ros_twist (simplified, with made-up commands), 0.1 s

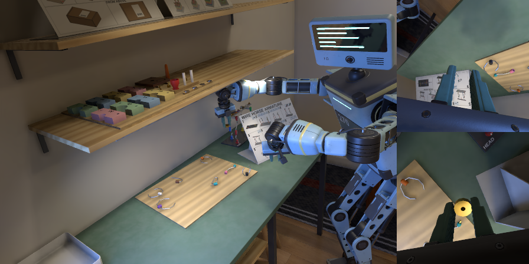R 653 -352 221, -5 -15 -99, -95 -29 9, 24. L 504 126 229, -12 -52 -84, 98 -18 -3, 22. Base. Camera 839 1295 916, -1 -92 -40, -99 6 -12

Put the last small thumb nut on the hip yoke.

right_twist: {linear: {x: -0.068, y: -0.203, z: 0.020}, angular: {x: 0.09, y: 0.09, z: 0.18}}
right_gripper: {position: 0.000}
left_twist: {linear: {x: 0.000, y: 0.000, z: 0.000}, angular: {x: 0.00, y: 0.00, z: 0.00}}
left_gripper: {position: 0.022}
cmd_vel: {linear: {x: 0.000, y: 0.000}, angular: {z: 0.00}}
